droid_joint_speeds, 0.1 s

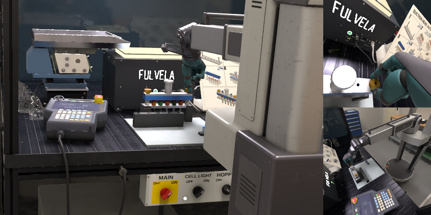R joints -3 87 225 -24 -57 41, 854 -6 130, -1 -1 -100, 86 -51 0, 0, tips 5 35 122, 26 60 122, 7 35 80, -8 31 74, -18 32 64. Torso joints 673. Base. Camera -930 640 509, 93 -29 -23, -28 -96 6

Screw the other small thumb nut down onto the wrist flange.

[0.00, 0.00, 0.000, 0.00, 0.00, 0.00, 1.00, 0.000, 0.000, 0.000, -0.015, 0.006, -0.007, 0.000, 0.000, 0.000, 0.000, 0.000, 0.000, 0.000, 0.000, 0.000, 0.000, 0.000, 0.000, 0.00]
